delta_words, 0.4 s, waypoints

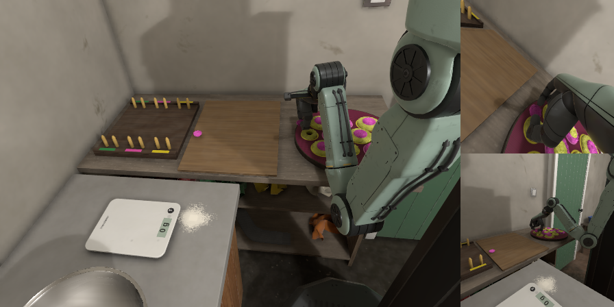R 198 579 800, -1 100 1, 0 -1 100, 14, tips 23 33 129, 23 78 130, 8 55 76, -13 51 67. Base. Camera 642, -5 66 75, 100 8 0

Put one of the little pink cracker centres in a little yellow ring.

R right 27 down 17 near 15 tipright 1 close 14t500505498i501494498m500500500r500499501 B500500500
